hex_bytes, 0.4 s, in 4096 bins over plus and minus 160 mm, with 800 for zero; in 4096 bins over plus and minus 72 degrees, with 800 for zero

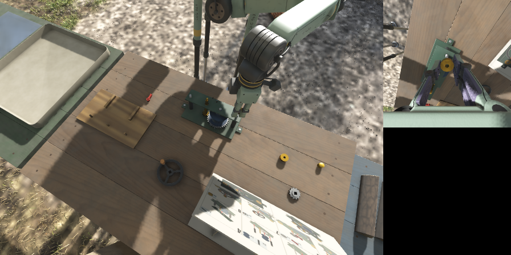R 144 524 308, 1 100 0, -5 0 -100, 28. Base. Camera 1496, -2 91 41, 100 2 0

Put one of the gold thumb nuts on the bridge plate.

7B880288B8048087D1FFD800800800
